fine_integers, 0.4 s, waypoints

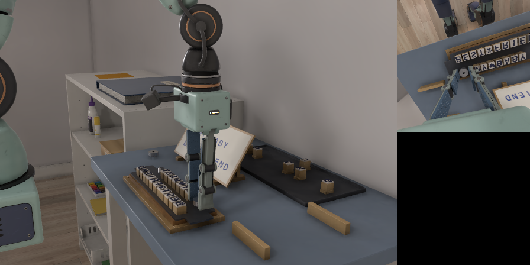R 360 -99 46, 0 0 -100, 3 100 0, 29. Base. Camera 59 -674 333, 44 86 -26, 89 -46 0
35971,-9914,4624,-445,-31404,29,2929,0,0,0

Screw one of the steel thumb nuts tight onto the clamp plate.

35985,-9947,5597,7685,-30459,36,2925,42,13,4
